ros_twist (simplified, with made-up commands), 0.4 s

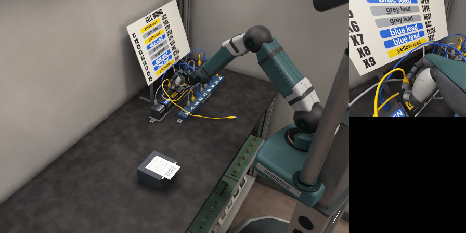R 753 86 103, 46 55 -70, 77 -64 0, 4, tips 18 32 108, 18 55 110, 7 45 62. Base. Camera -303 957 1027, 59 -51 -63, -66 -76 0

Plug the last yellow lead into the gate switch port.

twist: {linear: {x: 0.006, y: -0.001, z: 0.001}, angular: {x: -0.15, y: 0.01, z: 0.09}}
gripper: {position: 0.000}
thumb: {thumb_x: 0.000, thumb_y: 0.000, thumb_z: 0.000}
index: {index_x: 0.000, index_y: 0.000, index_z: 0.000}
middle: {middle_x: 0.000, middle_y: 0.000, middle_z: 0.003}
cmd_vel: {linear: {x: 0.000, y: 0.000}, angular: {z: 0.000}}
